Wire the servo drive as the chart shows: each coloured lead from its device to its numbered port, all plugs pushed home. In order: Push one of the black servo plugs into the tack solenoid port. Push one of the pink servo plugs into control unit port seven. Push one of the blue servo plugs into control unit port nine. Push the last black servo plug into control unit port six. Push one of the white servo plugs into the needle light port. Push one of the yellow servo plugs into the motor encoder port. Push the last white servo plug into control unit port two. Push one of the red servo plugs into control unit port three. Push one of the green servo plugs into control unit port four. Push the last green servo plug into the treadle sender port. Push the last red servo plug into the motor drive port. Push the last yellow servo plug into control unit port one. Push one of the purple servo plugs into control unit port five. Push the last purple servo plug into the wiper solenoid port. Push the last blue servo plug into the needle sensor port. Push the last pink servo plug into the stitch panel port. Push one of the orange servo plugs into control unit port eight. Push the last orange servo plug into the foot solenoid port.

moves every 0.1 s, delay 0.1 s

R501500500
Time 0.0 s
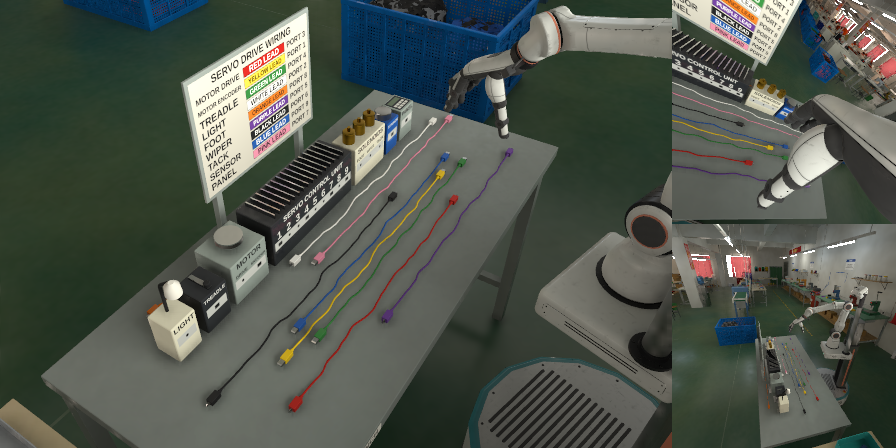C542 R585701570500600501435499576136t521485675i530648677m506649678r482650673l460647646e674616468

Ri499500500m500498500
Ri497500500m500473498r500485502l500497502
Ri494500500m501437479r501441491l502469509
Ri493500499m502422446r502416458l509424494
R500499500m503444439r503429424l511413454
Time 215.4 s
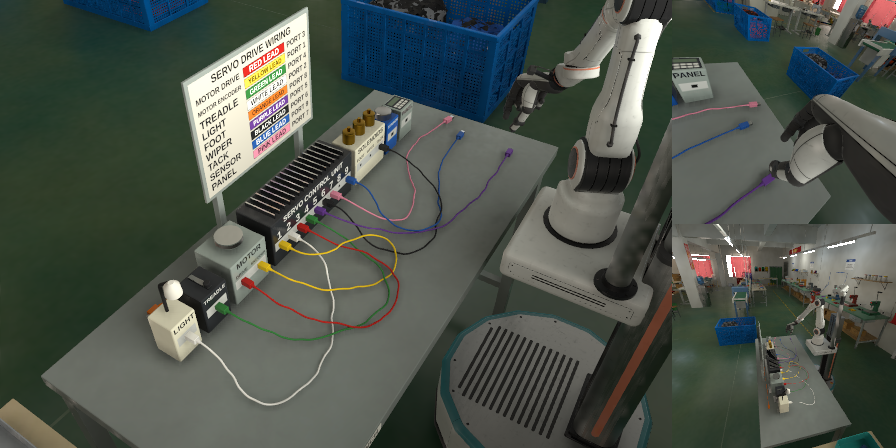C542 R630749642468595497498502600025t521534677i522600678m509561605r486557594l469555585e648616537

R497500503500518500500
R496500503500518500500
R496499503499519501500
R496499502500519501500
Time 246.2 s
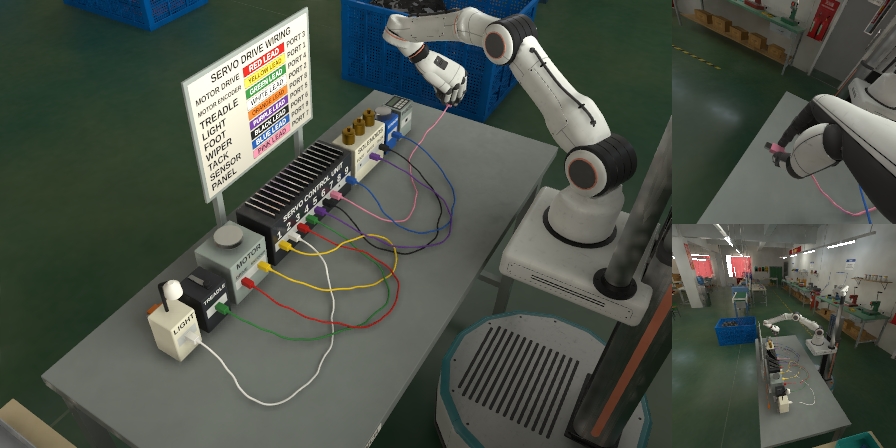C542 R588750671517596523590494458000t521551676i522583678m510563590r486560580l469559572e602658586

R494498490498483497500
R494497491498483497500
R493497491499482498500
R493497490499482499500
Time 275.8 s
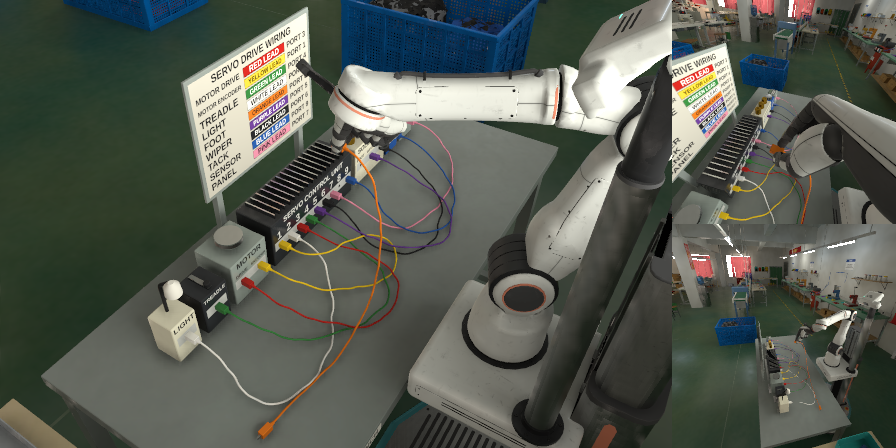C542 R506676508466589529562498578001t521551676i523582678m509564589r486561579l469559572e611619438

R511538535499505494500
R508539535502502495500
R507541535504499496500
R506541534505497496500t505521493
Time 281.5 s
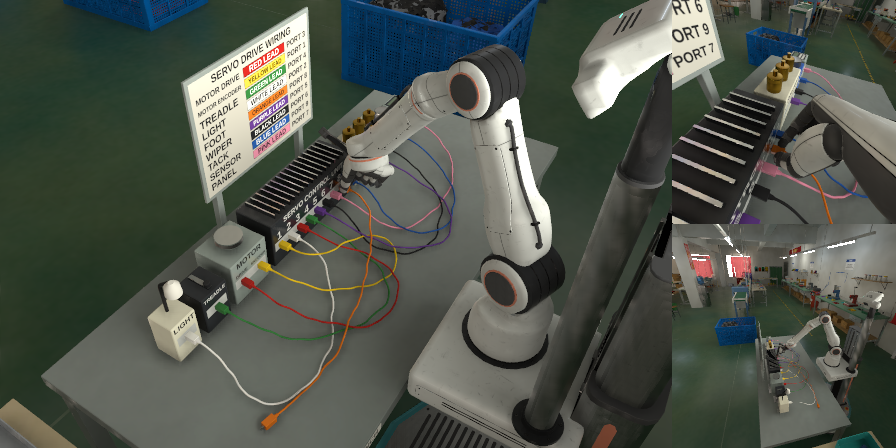C542 R507756574462590519553505584000t519552676i522582678m509564589r486561579l469559572e561624474

R494500502
R494500502
hold
hold
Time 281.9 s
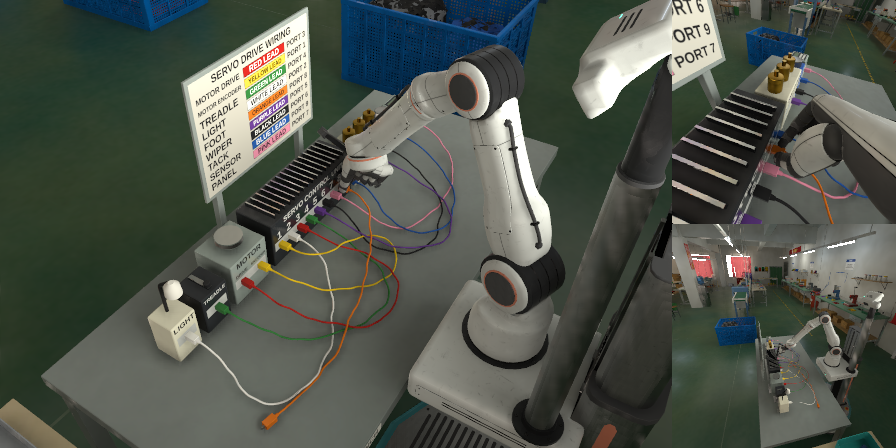C542 R507755574462590519553505584000t519552676i522582678m509564589r486561579l469559572e561624474

R497500500t504514496i502485495
R500500499t499500500i500499500
R500501499t500499500i500501500
R500500500t500499500i500502500
R501495500t500499499i500502499
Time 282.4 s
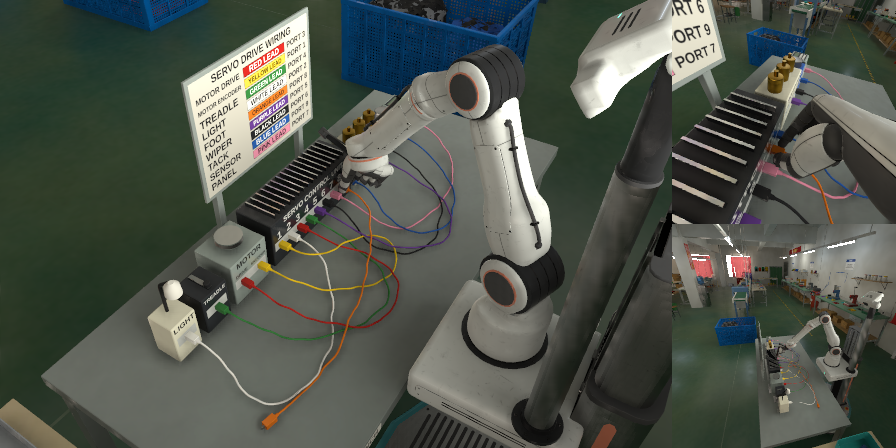C542 R507755574461590519553505585003t519550677i522584679m509564589r486561579l469559572e562624474

R504489498t500498500i500502500
R511482494t501491500i499508500m500499506r500498505l501498505
R517477488t502486500i499513500l500498504
R522469481499499500500t502487500i499512500m500498511r500497510l501497508
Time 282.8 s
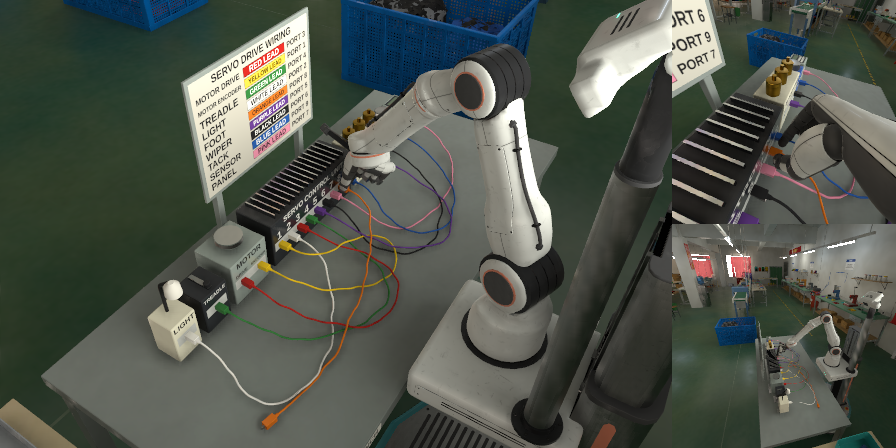C542 R509751573461590519553505585007t519547676i522587678m509563590r486560580l469559573e564622471

R521465475499497499500m500500506l501499504
R504470467500493499500m499501506r500500505
R483481462500490499500m500500503r500500503l500500502
R469490460500487499500m500500503r500500503l500500502
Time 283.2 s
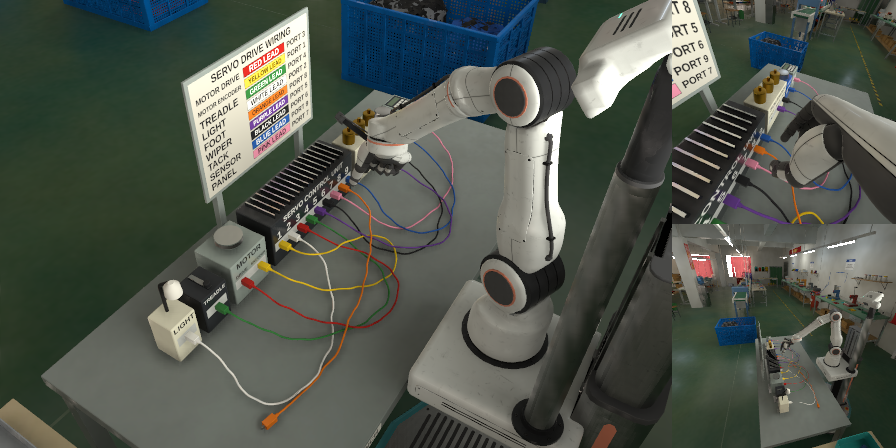C542 R514737560460590517547504588025t521534676i521599678m509563601r486558590l470556579e578616452

R464495462500486499500m500500503r500500503l500500502
R461497462500486500500m500500503r500500502l501500502
R461497462500486500500l501500502
R461497463500486500500m500500502r500499501
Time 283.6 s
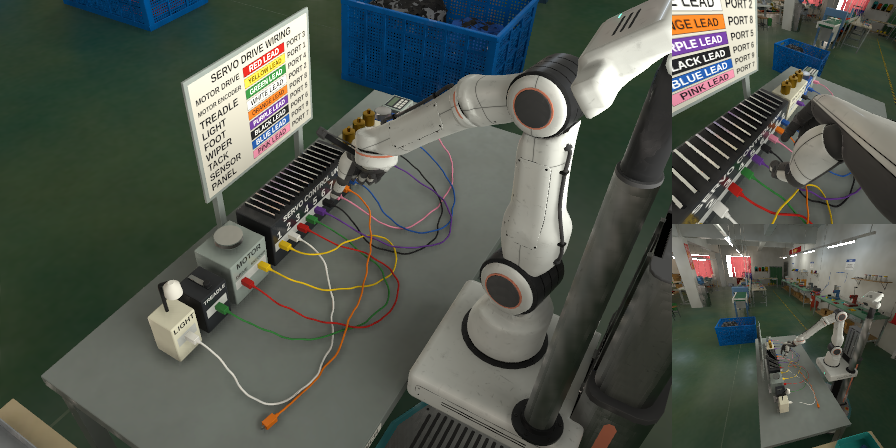C542 R498734543459591511530502595026t521534676i521599678m509562604r486558593l470556582e580616448

R460496462500486500500l500499502
R462497463500486501500
R461496462500486501500
R461497462500486500500
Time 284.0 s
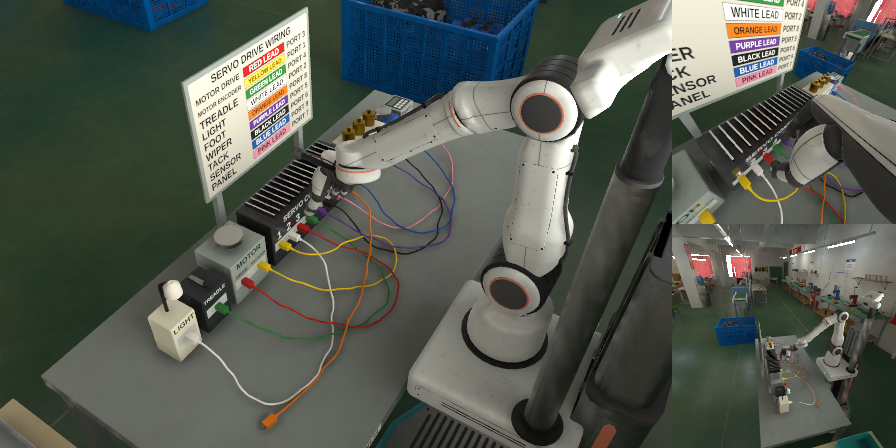C542 R484733529459591505513500599026t521534676i521599678m509562605r486557594l470555584e580615447

R462497462500486500500
R466498459500486501500
R474499456499487500500
R485502451499487499500
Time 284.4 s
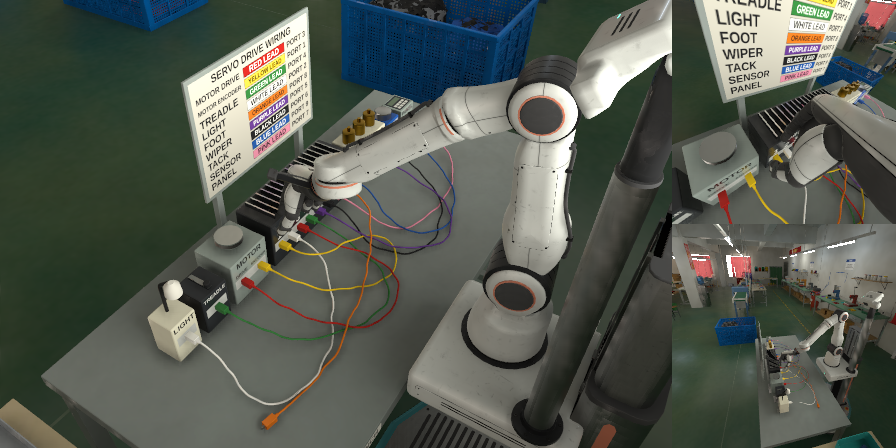C542 R468732511459591499494499600026t521534676i521599678m509562605r486557594l469555585e578616447

R495505448500486499500
R502507446500486499500
R505508447499486498500
R506508449499486497500
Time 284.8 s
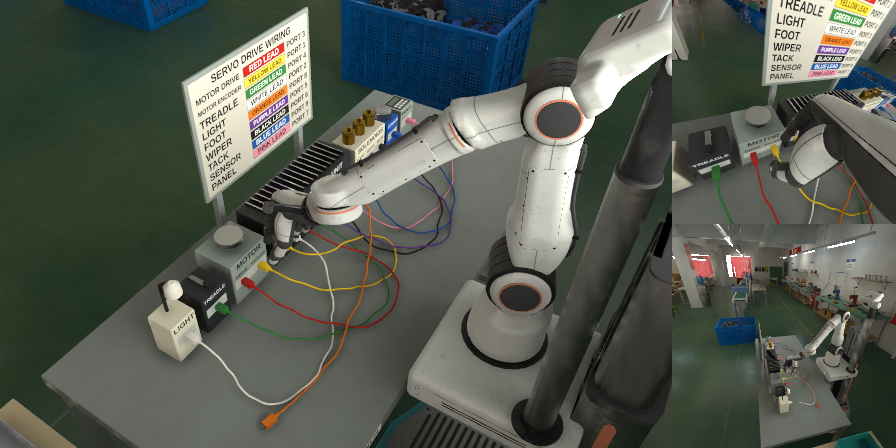C542 R465734489462592492475498597026t521534676i521599678m509562605r486557594l469555585e582615444

R506508449499486497500
R506508448499486498500
R506508448499485498500
R503505447499484498500
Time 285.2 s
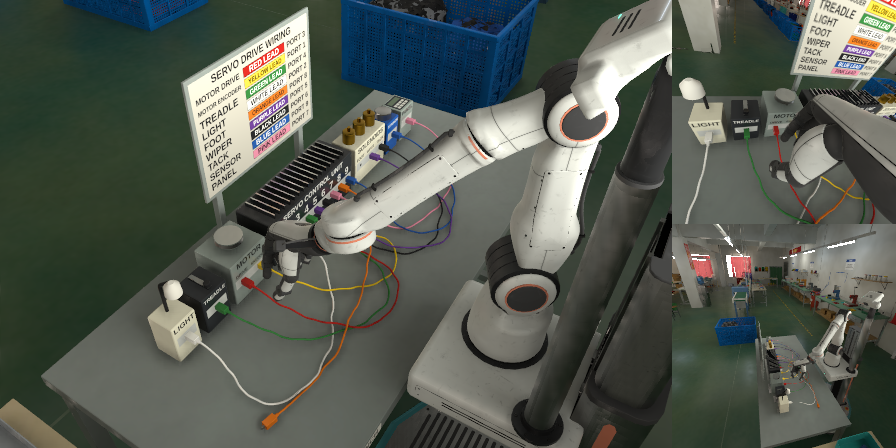C542 R468737463468594486454498589026t521534676i521599678m509562605r486557594l469555585e589615443

R500502447499484499500
R499502446500484499500
R501504446500484498500
R504507448500485498500
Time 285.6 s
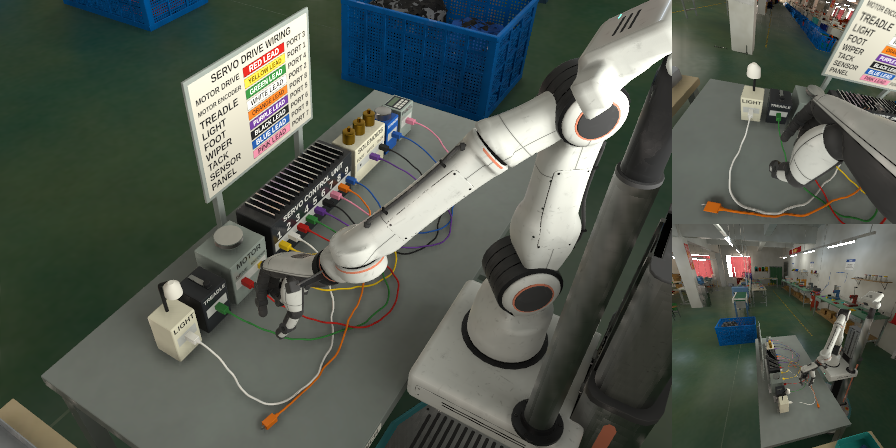C542 R468739440474595481436497576026t521534676i521599678m509562605r486557594l469555585e589615444

R507511449500485497500
R508519454500486496500
R507526462500487497500
R503530477500491498500
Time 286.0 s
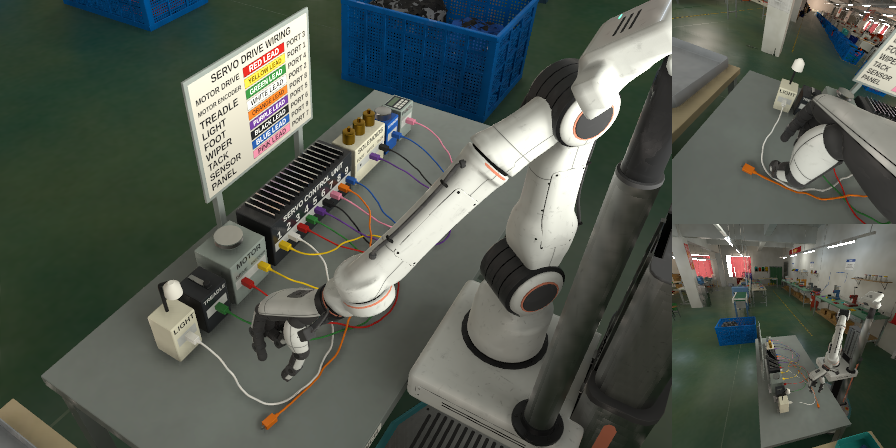C542 R471744421481596479423499563026t521534676i521599678m509562605r486557594l469555585e585615443

R498530492499495498500
R495524500
R496516503
R498507502
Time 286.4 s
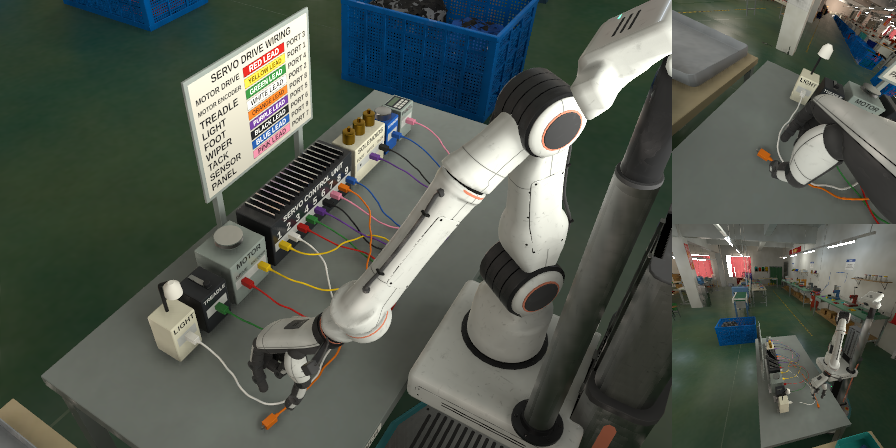C542 R471756415486597478417501556026t521534676i521599678m509562605r486557594l469555585e572616439

hold
hold
hold
hold
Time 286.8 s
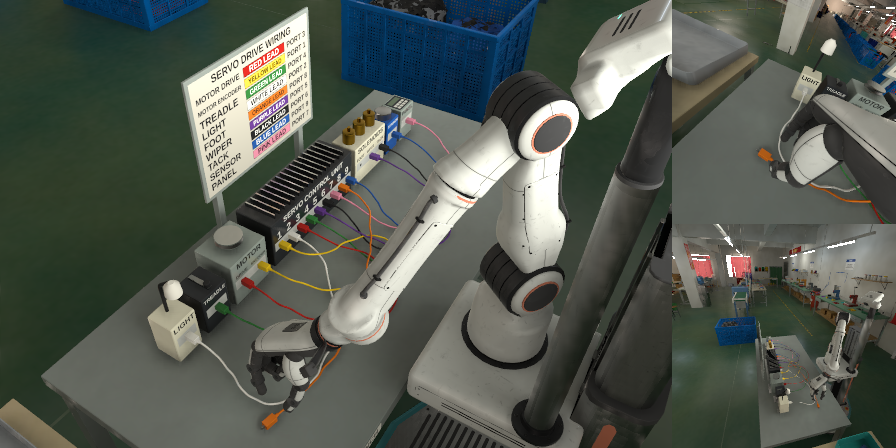C542 R470758415486596478417501556026t521534676i521599678m509562605r486557594l469555585e570617438

hold
R501500501
R501500502
hold
R501499501
hold
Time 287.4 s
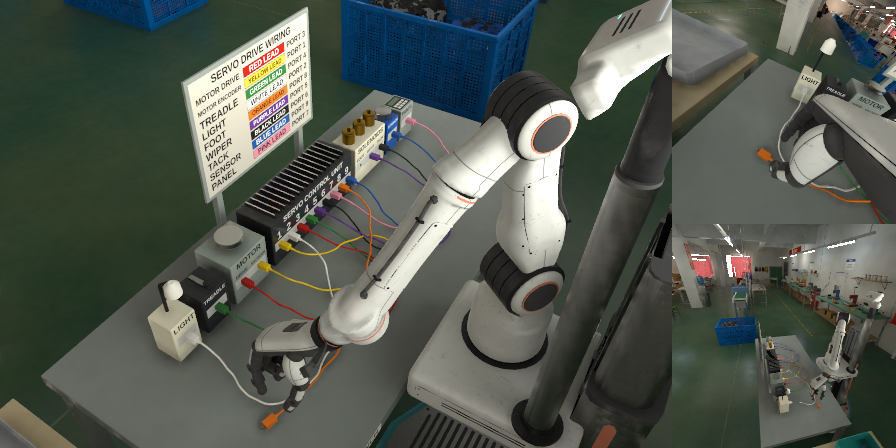C542 R470758415486596478417501556026t521534676i521599678m509562605r486557594l469555585e570617438

hold
R499506496500503500500t500504501i500494500
R497512490500507500500
R497515489500508500500t500504500i500494500
R498513491500506500500t500506500i500494500
